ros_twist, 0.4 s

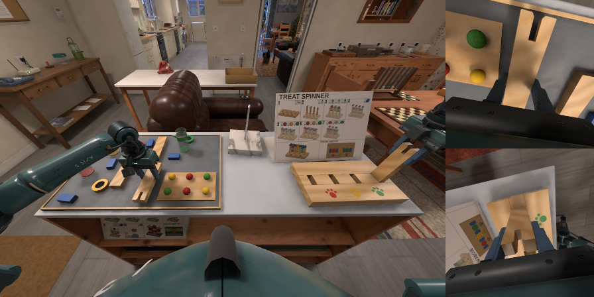R 459 -594 999, 0 0 -100, -100 -3 0, 44. L 465 281 881, 2 -3 -100, 4 100 -3, 43. Base. Camera 113 0 1348, 74 0 -67, 0 -100 0

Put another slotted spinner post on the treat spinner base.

right_twist: {linear: {x: -0.002, y: 0.000, z: -0.034}, angular: {x: 0.00, y: 0.00, z: 0.00}}
right_gripper: {position: 0.058}
left_twist: {linear: {x: -0.027, y: -0.127, z: 0.118}, angular: {x: -0.85, y: 0.01, z: 0.98}}
left_gripper: {position: 0.033}
cmd_vel: {linear: {x: 0.000, y: 0.000}, angular: {z: 0.000}}
